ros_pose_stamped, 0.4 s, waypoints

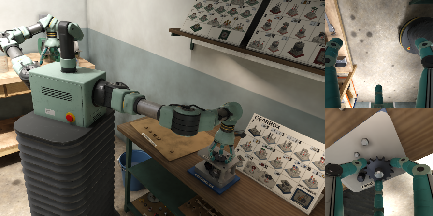R 151 -697 139, 0 0 -100, -100 -3 0, 53, tips 0 -35 146, 30 17 147, -30 17 147. L 460 449 321, 0 0 -100, 0 -100 0, 142, tips 0 82 147, 71 -41 147, -71 -41 147. Base. Camera -868 -699 842, 86 25 -44, 32 -94 9
right_pose: {position: {x: 0.1506, y: -0.6969, z: 0.1388}, orientation: {x: -0.718, y: 0.696, z: 0.000, w: 0.001}}
right_gripper: {position: 0.0533}
right_thumb: {thumb_x: 0.0000, thumb_y: -0.0350, thumb_z: 0.1461}
right_index: {index_x: 0.0302, index_y: 0.0170, index_z: 0.1468}
right_middle: {middle_x: -0.0299, middle_y: 0.0167, middle_z: 0.1466}
left_pose: {position: {x: 0.4600, y: 0.4491, z: 0.3207}, orientation: {x: 1.000, y: 0.000, z: -0.001, w: 0.000}}
left_gripper: {position: 0.1421}
left_thumb: {thumb_x: 0.0000, thumb_y: 0.0820, thumb_z: 0.1466}
left_index: {index_x: 0.0711, index_y: -0.0410, index_z: 0.1465}
left_middle: {middle_x: -0.0711, middle_y: -0.0410, middle_z: 0.1465}
base: {forward: 0.0000, left: 0.0000, turn_left: 0.000}

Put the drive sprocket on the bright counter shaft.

right_pose: {position: {x: 0.1510, y: -0.6968, z: 0.1448}, orientation: {x: -0.716, y: 0.698, z: 0.001, w: 0.001}}
right_gripper: {position: 0.0591}
right_thumb: {thumb_x: 0.0000, thumb_y: -0.0380, thumb_z: 0.1461}
right_index: {index_x: 0.0332, index_y: 0.0180, index_z: 0.1468}
right_middle: {middle_x: -0.0319, middle_y: 0.0187, middle_z: 0.1466}
left_pose: {position: {x: 0.4600, y: 0.4492, z: 0.3206}, orientation: {x: 1.000, y: 0.000, z: -0.001, w: 0.000}}
